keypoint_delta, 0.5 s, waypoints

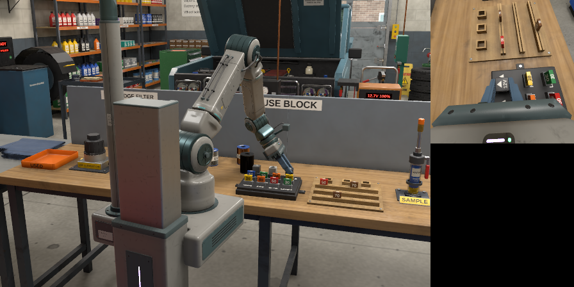R 279 559 1646, 57 80 -19, -29 -1 -96, 27. Base. Camera 615, 0 27 96, 100 0 0

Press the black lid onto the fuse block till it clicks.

R500497500503500511497500490
